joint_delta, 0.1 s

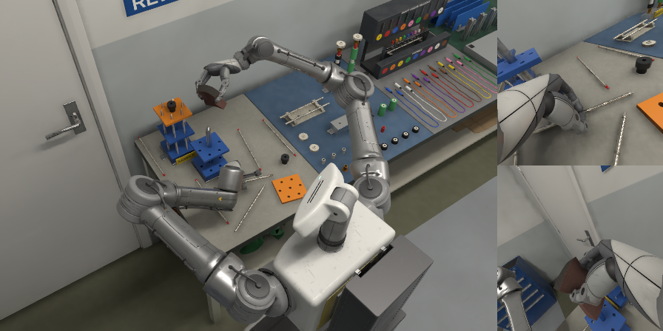R joints 85 62 -52 87 134 -56 35, 676 -91 349, -42 76 -50, 88 48 0, 36, tips 13 20 135, 25 73 136, 7 71 136, -11 74 132. L joints 99 34 -111 121 31 -45 124, 535 -118 4, -11 -27 -96, -92 38 0, 0, tips 18 -41 123, 20 -60 124, 7 -49 68, -11 -46 61. Torso joints 569. Base. Camera -240 538 1362, 47 -42 -78, -65 -76 1

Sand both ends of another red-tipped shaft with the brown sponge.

R500500500500500500500485t501508500i500497499m500497499r500498500 L499499500500500500500507t499509500i499491500m500501505r500502505 B500500500
